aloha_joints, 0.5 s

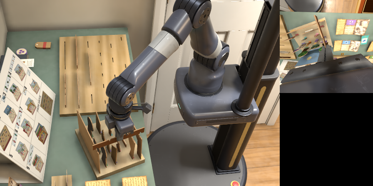R joints -40 38 71 0 71 22, 454 325 196, 0 0 -100, -30 95 0, 2. Torso joints 498. Base. Camera 561 1105 1283, -14 -66 -74, -99 14 6
[-0.690, 0.667, 1.237, -0.004, 1.238, 0.383, 0.02, 0.498, 0.000, 0.000, 0.000]

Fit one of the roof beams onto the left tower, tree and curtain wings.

[-0.687, 0.675, 1.258, -0.004, 1.205, 0.381, 0.00, 0.498, 0.000, 0.000, 0.000]
